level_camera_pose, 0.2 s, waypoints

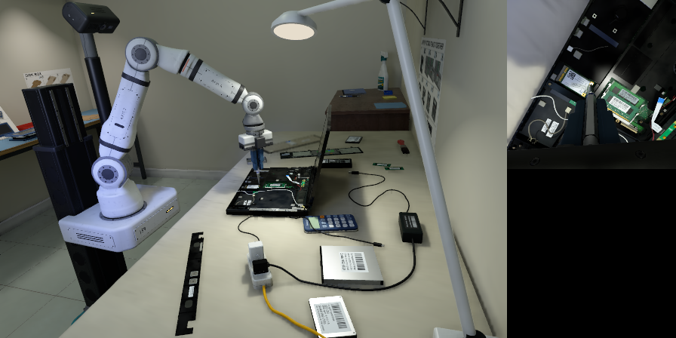R -21 411 1128, 0 100 0, 90 0 43, 11. Base. Camera 505, -3 35 94, 100 9 0
R495603532500600500590500543011 B500500500

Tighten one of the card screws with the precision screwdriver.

R496603533500600500519500598000
